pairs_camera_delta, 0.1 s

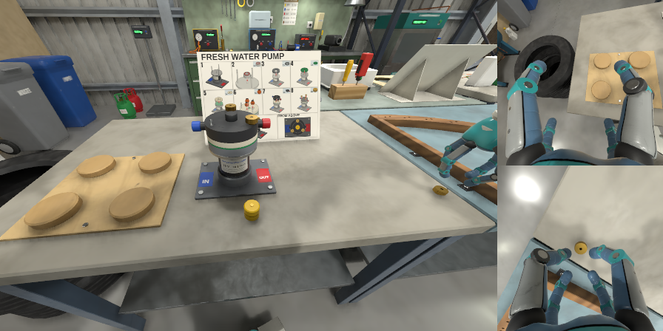R 482 18 379, 1 78 63, 4 -63 78, 39, tips 0 -26 123, 27 0 123, 0 26 123, -26 0 123. L -432 -62 130, -32 15 94, 67 -66 33, 122, tips 0 68 123, 68 0 123, 0 -67 124, -68 0 123. Base. Head -23 39. Camera 318, 0 -78 -63

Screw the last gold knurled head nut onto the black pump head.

R: position x=+0 y=+6 z=+5 rotation rx=-0.1 ry=+0.2 rz=-0.3 grip=+1 thumb thumb_x=+0 thumb_y=+0 thumb_z=+0 index index_x=+0 index_y=+0 index_z=+0 middle middle_x=+0 middle_y=+0 middle_z=+0 ring ring_x=+0 ring_y=+0 ring_z=+0 | L: position x=+0 y=+0 z=+0 grip=+1 thumb thumb_x=+0 thumb_y=+0 thumb_z=+0 index index_x=+0 index_y=+0 index_z=+0 middle middle_x=+0 middle_y=+1 middle_z=+0 ring ring_x=+1 ring_y=+0 ring_z=+0 | base forward=+0 left=+0 turn_left=+0.0
